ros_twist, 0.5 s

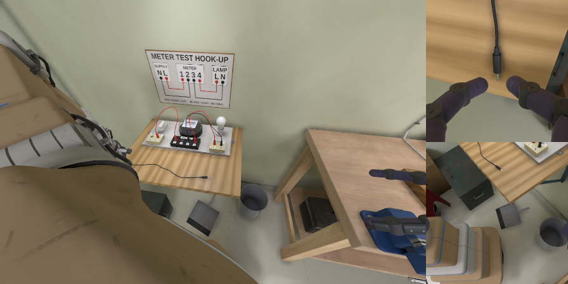R 356 -90 399, -6 73 -68, 98 -7 -16, 126, tips 0 -74 146, 0 74 147. L 98 690 70, 10 28 -96, -75 -62 -26, 17, tips 0 17 146, 0 -17 147. Base. Camera 76 57 646, 52 47 -71, 67 -75 0

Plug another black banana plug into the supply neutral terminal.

right_twist: {linear: {x: 0.000, y: -0.001, z: 0.000}, angular: {x: 0.00, y: 0.00, z: 0.00}}
right_gripper: {position: 0.126}
right_thumb: {thumb_x: 0.000, thumb_y: 0.000, thumb_z: 0.000}
right_index: {index_x: 0.000, index_y: 0.000, index_z: 0.000}
left_twist: {linear: {x: 0.007, y: 0.014, z: -0.025}, angular: {x: -0.20, y: 0.10, z: -0.03}}
left_gripper: {position: 0.017}
left_thumb: {thumb_x: 0.000, thumb_y: 0.000, thumb_z: 0.000}
left_index: {index_x: 0.000, index_y: 0.000, index_z: 0.000}
cmd_vel: {linear: {x: 0.000, y: 0.000}, angular: {z: 0.000}}
